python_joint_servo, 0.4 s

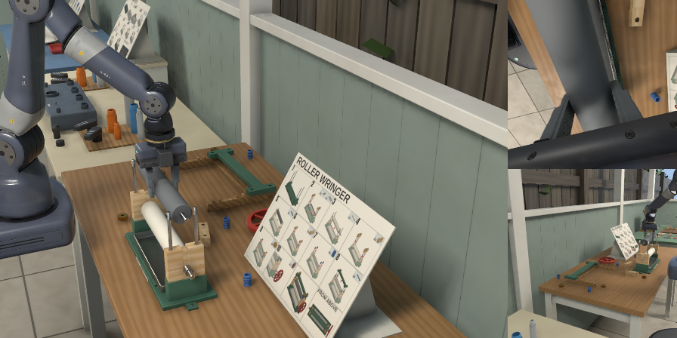R joints 33 22 103 0 54 57, 367 -199 211, -1 0 -100, 100 0 -1, 47. Torso joints 532. Base. Camera -2 -1599 898, 36 84 -41, 92 -40 -1
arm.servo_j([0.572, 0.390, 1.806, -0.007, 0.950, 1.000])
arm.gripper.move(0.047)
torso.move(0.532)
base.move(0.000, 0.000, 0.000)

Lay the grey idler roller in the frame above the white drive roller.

arm.servo_j([0.571, 0.455, 1.837, -0.006, 0.853, 1.000])
arm.gripper.move(0.037)
